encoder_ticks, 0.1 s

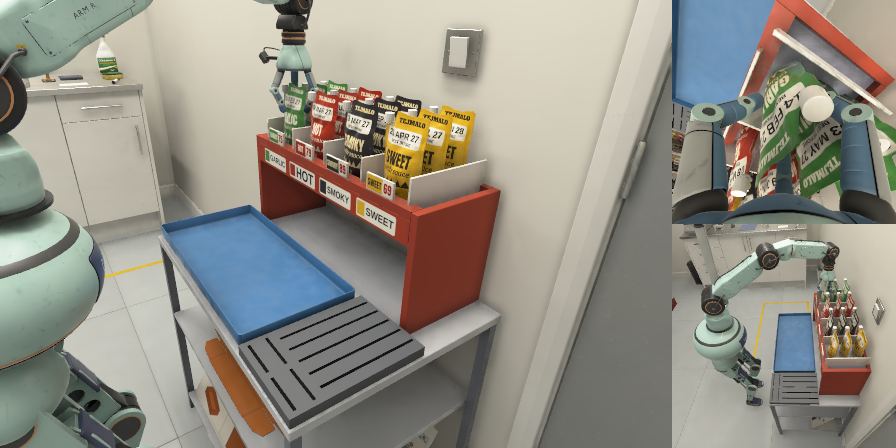R joints -19 50 48 -2 77 19, 627 215 359, 0 0 -100, 100 0 0, 52, tips 0 -34 147, 29 17 146, -29 17 147. Torso joints 306. Base. Camera 57 -773 571, 52 73 -44, 82 -58 2
1832,2621,2592,2026,2919,2269,52,0,-34,147,29,17,146,-29,17,147,306,0,0,2048

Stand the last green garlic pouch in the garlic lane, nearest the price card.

1831,2615,2563,2026,2954,2268,53,0,-35,147,30,17,146,-29,17,147,306,0,0,2048
